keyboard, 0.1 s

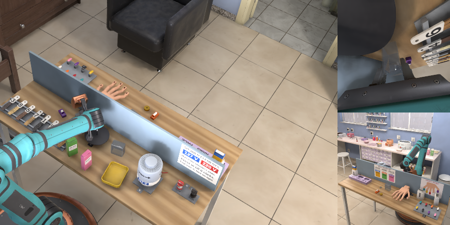R -229 1539 1262, -35 73 58, -85 0 -52, 36. Base. Camera 1583, 10 75 66, 99 -13 0

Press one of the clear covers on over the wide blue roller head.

> r3 x6
